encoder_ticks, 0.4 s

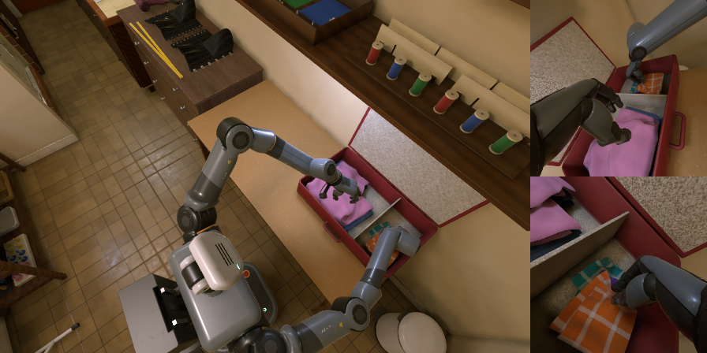R joints 67 26 -60 41 65 -54 13, 772 -173 57, -15 -4 -99, 96 24 -15, 0, tips 15 38 125, 24 50 125, 6 49 125, -14 43 57. L joints 130 51 -147 102 21 7 114, 630 59 241, 6 -9 -99, -79 61 -10, 44, tips 17 -16 124, 26 -77 125, 6 -77 124, -13 -41 67. Torso joints 633. Base. Camera 132 -132 1218, 24 40 -88, 86 -51 0
2810,2346,1367,2516,2785,1439,2201,0,15,38,125,24,50,125,6,49,125,-14,43,57,3524,2626,371,3209,2285,2128,3342,44,17,-16,124,26,-77,125,6,-77,124,-13,-41,67,633,0,0,2048

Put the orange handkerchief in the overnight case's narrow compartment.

2804,2357,1370,2536,2787,1422,2207,0,19,60,117,23,39,120,6,40,120,-14,43,57,3524,2626,371,3210,2285,2128,3342,44,17,-16,124,26,-77,125,6,-77,124,-13,-41,67,633,0,0,2048
